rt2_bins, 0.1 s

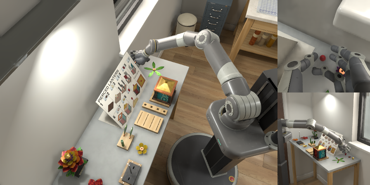R 452 -688 915, 61 -18 -77, -23 -97 4, 36, tips 0 -31 176, 30 31 178, 0 29 178, -30 -22 147. Base. Camera 589 357 2154, -10 -54 -84, -97 22 -3

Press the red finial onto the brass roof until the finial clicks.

0 128 128 128 128 128 128 194 128 128 128 128 128 128 128 128 128 128 128 126 128 128 128
